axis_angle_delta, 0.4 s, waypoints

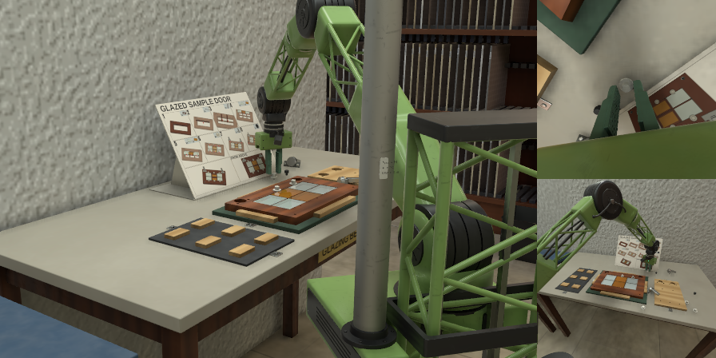R 999 82 8, 0 0 -100, -18 98 0, 23. Base. Camera -910 575 497, 94 -23 -25, -24 -97 0

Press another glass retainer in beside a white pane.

position: 0.0 0.0 -0.9; rotation: 0.11 -0.93 0.35 0.1
base: 0.0 0.0 0.0
